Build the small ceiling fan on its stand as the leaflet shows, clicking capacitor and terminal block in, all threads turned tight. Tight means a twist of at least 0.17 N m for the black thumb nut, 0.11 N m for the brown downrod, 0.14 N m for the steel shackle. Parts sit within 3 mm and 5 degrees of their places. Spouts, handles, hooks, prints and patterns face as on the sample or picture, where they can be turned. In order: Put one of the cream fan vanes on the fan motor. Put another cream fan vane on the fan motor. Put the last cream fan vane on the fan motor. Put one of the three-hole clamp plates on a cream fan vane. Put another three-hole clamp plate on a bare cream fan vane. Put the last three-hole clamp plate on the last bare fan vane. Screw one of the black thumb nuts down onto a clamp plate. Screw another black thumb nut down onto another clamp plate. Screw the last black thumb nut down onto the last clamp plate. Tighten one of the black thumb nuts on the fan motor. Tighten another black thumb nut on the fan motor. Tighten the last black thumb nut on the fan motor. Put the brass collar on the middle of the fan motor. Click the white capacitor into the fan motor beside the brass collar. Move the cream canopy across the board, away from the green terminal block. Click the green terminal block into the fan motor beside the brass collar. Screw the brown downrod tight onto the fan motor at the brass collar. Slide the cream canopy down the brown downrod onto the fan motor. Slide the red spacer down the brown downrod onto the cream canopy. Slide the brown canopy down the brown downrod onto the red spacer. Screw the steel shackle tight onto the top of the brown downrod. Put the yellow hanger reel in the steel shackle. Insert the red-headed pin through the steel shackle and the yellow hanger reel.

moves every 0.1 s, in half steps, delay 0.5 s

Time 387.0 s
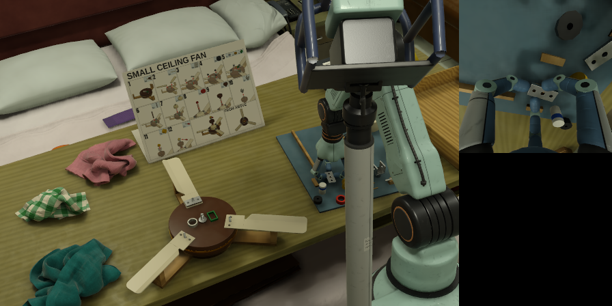C540 R555813591500600500504500400024t500482633i518510634m482510633e571680545

hold
hold
Ri492498496m509497496
hold
hold
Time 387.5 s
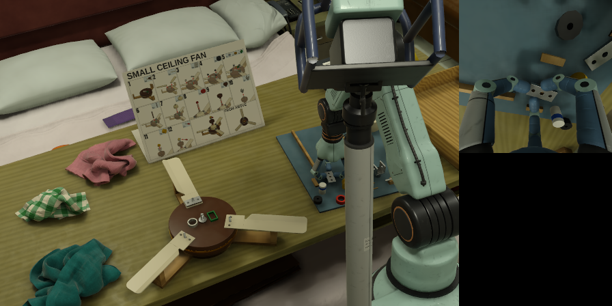C540 R555813591500600500504500400022t500482631i517508633m482508633e571680545

R500482500
R495462496
R473454481500502500500i491498495
R448454464500504500500
R426456449500504500500m509498495
R414458440500504500500
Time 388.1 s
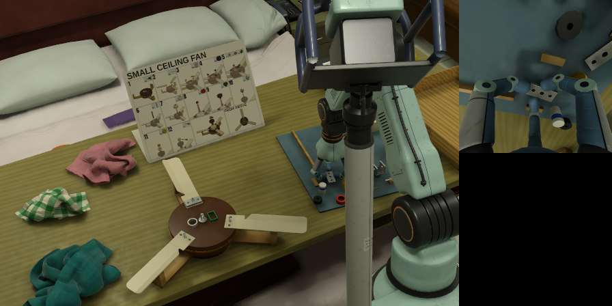C540 R555812591500600500504500400022t500482631i518508633m482508633e571679545

R410462436
R406466434498504499500
R405472431497504501500
R406478434499504502500
R405484431499504502500
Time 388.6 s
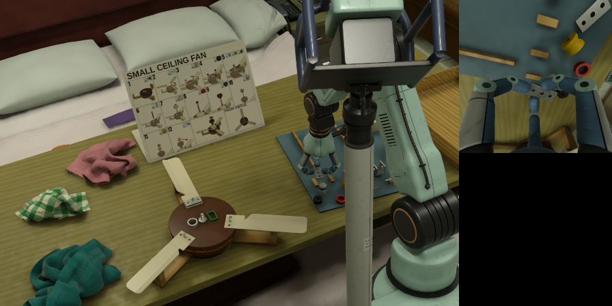C540 R541800580500600501500501400022t500482631i518508633m482508633e567671533

R403490431499504502500
R403496431498504499500
R406500434498504499500
R411502438499504502500
R422504443499504502500t500501500
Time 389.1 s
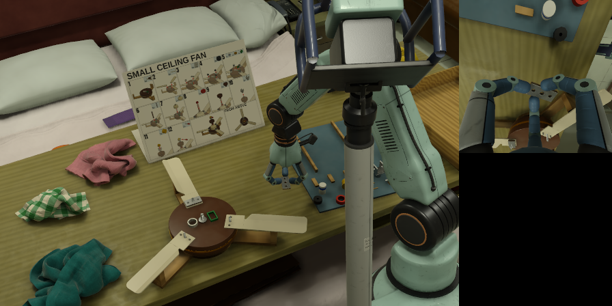C540 R515793562500600501497501400022t500482631i518508633m482508633e559668522

R435506452499504502500
R448506462499504502500
R463502474499504502500
R476502484500504500500i491499495
R486500492
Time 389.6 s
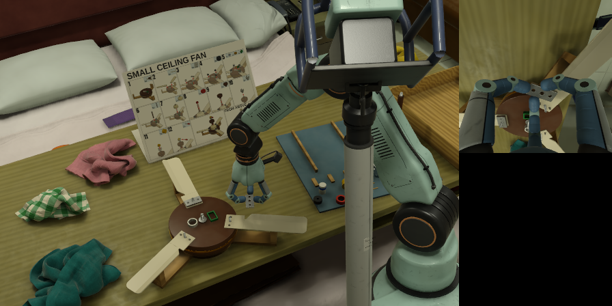C540 R491793544500600500493500400022t500482631i518508633m482508633e547671517

R495500496
R499500497497500501500
hold
hold
hold
